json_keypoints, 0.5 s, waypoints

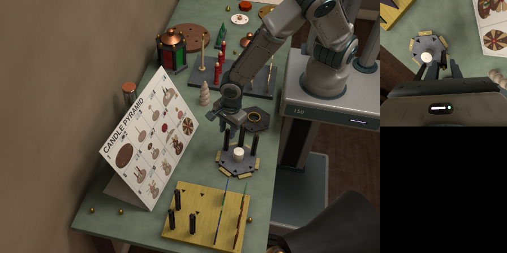R 294 -296 121, 0 0 -100, -50 -86 0, 32. Base. Camera 1154 -212 1145, -63 -16 -76, -24 97 0
{"arm": {"points": [294.1, -295.9, 241.4, 307.1, -273.4, 121.4, 280.9, -318.3, 121.4]}, "base": [0.0, 0.0, 0.000]}

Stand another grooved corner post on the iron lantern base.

{"arm": {"points": [348.2, -316.5, 292.6, 361.1, -293.9, 172.6, 334.9, -338.8, 172.6]}}
